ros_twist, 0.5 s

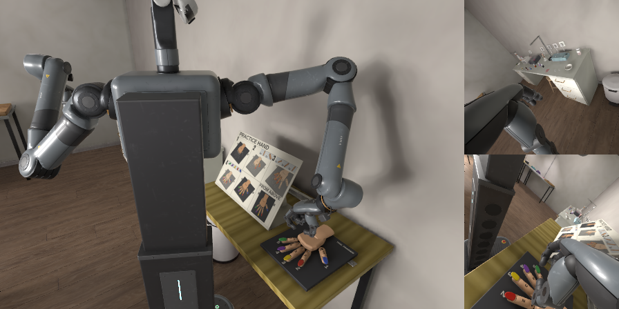R -93 -396 144, 0 1 -100, 81 59 0, 12, tips 17 26 108, 26 66 109, 6 44 74, -13 40 66. L 374 450 441, 0 0 -100, -100 0 0, 96, tips 17 13 122, 29 -106 123, 6 -107 125, -18 -107 121. Base. Camera -716 -105 716, 91 -9 -42, -10 -99 0

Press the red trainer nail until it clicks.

right_twist: {linear: {x: 0.000, y: 0.000, z: 0.016}, angular: {x: -0.01, y: 0.01, z: 0.00}}
right_gripper: {position: 0.013}
right_thumb: {thumb_x: 0.000, thumb_y: 0.000, thumb_z: 0.000}
right_index: {index_x: 0.000, index_y: 0.000, index_z: 0.000}
right_middle: {middle_x: 0.000, middle_y: 0.000, middle_z: 0.000}
right_ring: {ring_x: 0.000, ring_y: 0.000, ring_z: 0.000}
left_twist: {linear: {x: 0.000, y: 0.000, z: 0.000}, angular: {x: 0.00, y: 0.00, z: 0.00}}
left_gripper: {position: 0.096}
left_thumb: {thumb_x: 0.000, thumb_y: 0.000, thumb_z: 0.000}
left_index: {index_x: 0.000, index_y: 0.000, index_z: 0.000}
left_middle: {middle_x: 0.000, middle_y: 0.000, middle_z: 0.000}
left_ring: {ring_x: 0.000, ring_y: 0.000, ring_z: 0.000}
cmd_vel: {linear: {x: 0.000, y: 0.000}, angular: {z: 0.000}}
